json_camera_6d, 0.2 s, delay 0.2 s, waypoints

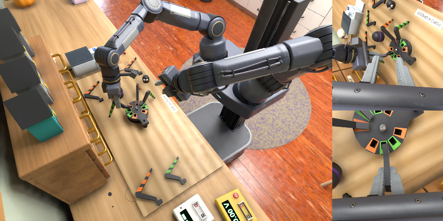R -208 -27 906, 3 76 65, 17 64 -75, 9. L -15 -83 748, -49 2 87, 63 70 34, 30. Base. Camera 821, 0 -58 -82
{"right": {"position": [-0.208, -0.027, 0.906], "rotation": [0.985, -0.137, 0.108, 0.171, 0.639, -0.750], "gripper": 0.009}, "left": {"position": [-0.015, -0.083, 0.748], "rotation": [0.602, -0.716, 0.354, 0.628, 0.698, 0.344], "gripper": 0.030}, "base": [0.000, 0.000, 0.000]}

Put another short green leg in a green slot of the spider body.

{"right": {"position": [-0.208, -0.027, 0.906], "rotation": [0.985, -0.137, 0.108, 0.171, 0.639, -0.750], "gripper": 0.000}, "left": {"position": [-0.013, -0.086, 0.748], "rotation": [0.684, -0.629, 0.369, 0.566, 0.777, 0.276], "gripper": 0.030}, "base": [0.000, 0.000, 0.000]}
